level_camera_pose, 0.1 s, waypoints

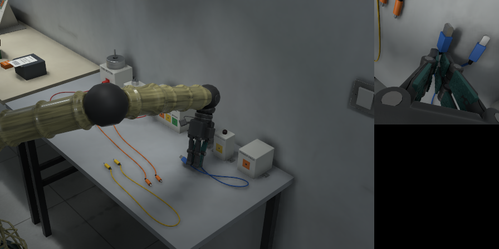R 46 965 1313, -17 90 -41, 60 42 68, 6. Base. Camera 1005, 1 53 85, 100 -2 0
R511741578483590459560542568006 B500500500

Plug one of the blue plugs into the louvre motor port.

R511745578480587456558547566007 B501500500
